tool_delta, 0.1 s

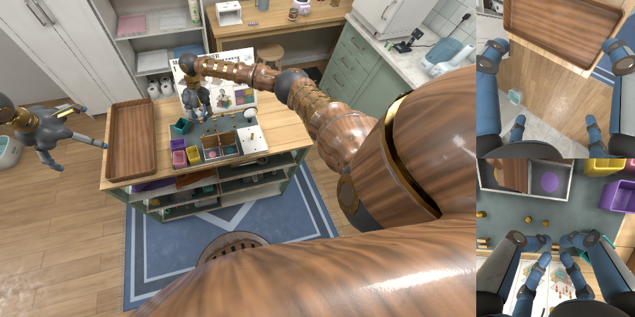R -196 774 666, -2 99 -11, -91 3 41, 30, tips 0 -24 179, 23 0 178, 0 25 178, -24 0 178. L -588 568 398, -19 91 36, 96 26 -15, 195, tips 0 110 179, 110 0 179, 0 -110 179, -110 0 179. Camera 1729, 0 88 48, 100 1 0

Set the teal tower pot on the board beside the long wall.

R504519496493504523501t500500501i502500501m500500500r500500500 L500500501
